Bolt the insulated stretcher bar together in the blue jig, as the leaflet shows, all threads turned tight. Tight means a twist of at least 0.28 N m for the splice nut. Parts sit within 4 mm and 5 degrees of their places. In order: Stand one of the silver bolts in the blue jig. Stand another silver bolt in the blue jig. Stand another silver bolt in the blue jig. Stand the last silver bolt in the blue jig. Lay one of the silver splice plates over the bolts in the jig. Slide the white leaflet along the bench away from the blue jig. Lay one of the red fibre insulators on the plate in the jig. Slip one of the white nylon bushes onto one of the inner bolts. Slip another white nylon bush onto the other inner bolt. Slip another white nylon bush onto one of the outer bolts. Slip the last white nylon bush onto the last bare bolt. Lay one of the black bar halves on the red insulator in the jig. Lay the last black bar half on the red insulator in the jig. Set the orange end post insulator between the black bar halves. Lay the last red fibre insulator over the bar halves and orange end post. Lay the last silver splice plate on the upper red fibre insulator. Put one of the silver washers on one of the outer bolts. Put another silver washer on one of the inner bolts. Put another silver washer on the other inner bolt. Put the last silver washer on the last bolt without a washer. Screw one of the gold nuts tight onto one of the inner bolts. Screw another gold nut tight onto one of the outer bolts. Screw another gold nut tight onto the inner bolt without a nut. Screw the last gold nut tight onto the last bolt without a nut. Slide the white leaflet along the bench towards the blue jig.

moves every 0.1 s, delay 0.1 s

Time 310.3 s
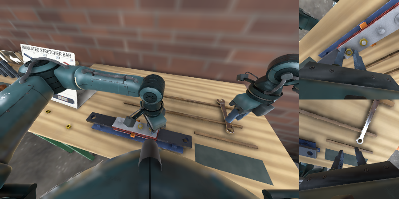C546 R583586306499600501597500526034e634539251 L502598302500600500430500572028e428540311 E500546

L500500500500446500500
L500500500500446500500e501500500
L500500500500446500500
L500500500500446500500
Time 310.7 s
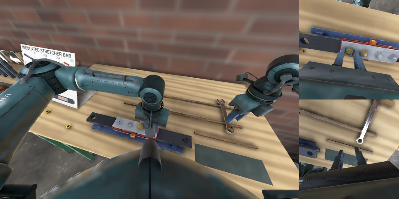C546 R583586306499600501597500526034e634540251 L502599302500600500400500498028e428541311 E500546

L500500500500447500500e501501500
L500500500500446500500
L500500500500447500500
L500500500500446500500e501501500
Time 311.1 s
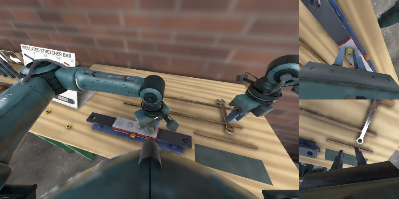C546 R583586306499600501597500526034e634540251 L502598302500600500424500435028e428542311 E500546

L500500500500445500500
L500500500500447500500
L500500500500447500500e501501500
L500500500500447500500
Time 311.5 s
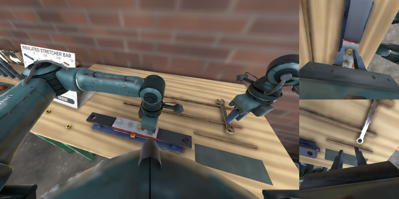C546 R583586306499600501597500526034e634540251 L502598302500600500495500400028e428542311 E500546

L500500500500447500500
L500500500500446500500
L500500500500446500500e501500500
L500500500500447500500
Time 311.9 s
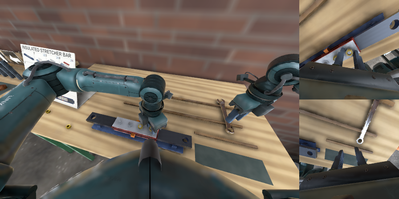C546 R583586306499600501597500526034e634539251 L502598302500600500569500427028e429543311 E500546

L500500500500446500500
L500500500500447500500
L500501500500446500500e500501500
L500500500500446500500
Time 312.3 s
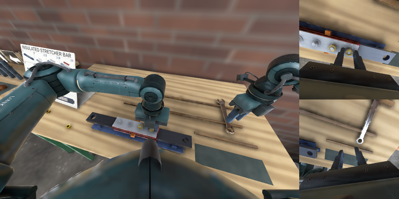C546 R583586306499600501597500526034e634539251 L502598302499600499600501499028e429544311 E500546

L500500500500450500500
L500500500500468500500
L500500500
hold
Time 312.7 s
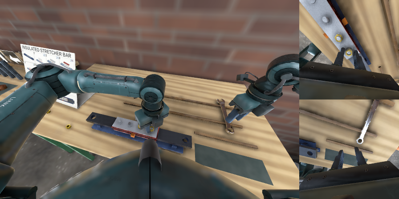C546 R583586306499600501597500526034e634539251 L502598302499600499584501555028e429544311 E500546

L500500500500500500472
hold
hold
hold
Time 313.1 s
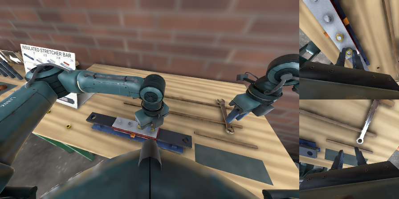C546 R583586306499600501597500526034e634539251 L502598302499600499584501555018e429545311 E500546

hold
hold
L500500500500523500500
L500500500500545500500
L500500500500552500500e501496500
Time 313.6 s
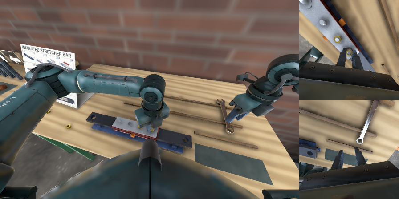C546 R583586306499600501597500526034e634540251 L502598302499600499599501515018e429544311 E500546

L500500500500553500500
L500500500500555500500
L500500500500554500500
L500500500500554500500
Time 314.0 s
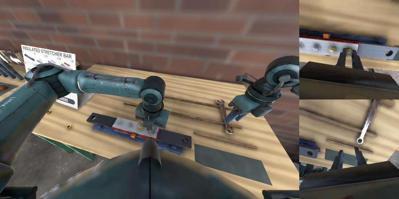C546 R583587306499600501597501526034e634540250 L502599302500600500585500447018e429544311 E500546

L500500500500553500500
L499500500500553500500
L499500500500553500500e501494500
Re500504501 L500500500500553501500
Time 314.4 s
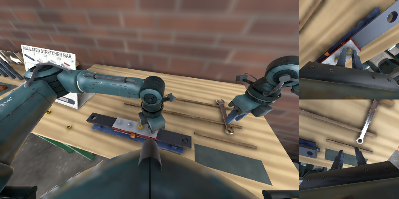C546 R583587306499600501597500526034e634540250 L502599302500600500521500402018e428543311 E500546

L500500500501554501500
L499500501500554500500
L499500501500554500500
L500500501501554500500e501496500
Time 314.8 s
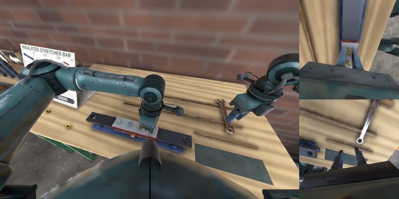C546 R583585306499600501597500526034e634539251 L502598302500600499436500423018e428542311 E500546

L500500501501554500500
L500500501501554500500
L500500501501554500500
L500500501501554500500
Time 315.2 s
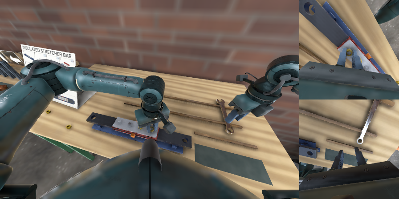C546 R583586306499600501597500526034e634540251 L502599302500600499401500483018e428541311 E500546

L500500501501554500500
L500500501501553500500
L500500501500553500500e500494501
L500500501500554500500
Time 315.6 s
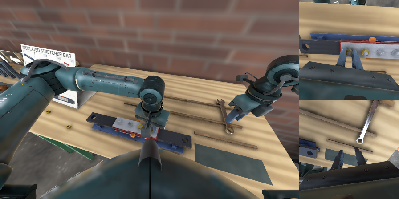C546 R583585306499600501597500526034e634539251 L502598302500600499426501567018e428539311 E500546

L500500501501554500500
L500500500501554500500
L500500500500550500510
L501500500500532500500
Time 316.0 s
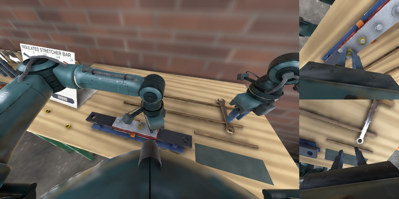C546 R583585306499600501597500526034e634539251 L502598302500600499491501600028e428539311 E500546

hold
L500500500
L500500500500496500500
L500500500500478500500
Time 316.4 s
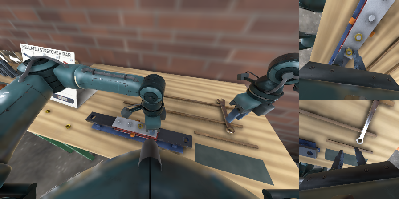C546 R583585306499600501597500526034e634539251 L502598302500600500489500599028e428539311 E500546

L500500500500458500500e499498500
L500500500500447500500
L500500500500446500500
L500501500500447500500
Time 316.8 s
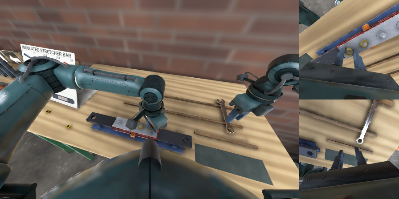C546 R583586306499600501597500526034e634539251 L502598302500600500430500571028e428540311 E500546

L500500500500446500500
L500500500500446500500e501499500
L500500500500446500500
L500500500501447500500
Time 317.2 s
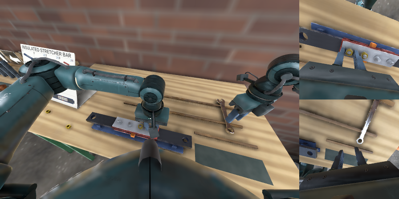C546 R583586306499600501597500526034e634539251 L502598302500600500400500498028e428540311 E500546

L500500500501447500500
L500500500500446500500
L500500500500446500500e501501500
L500500500500446500500
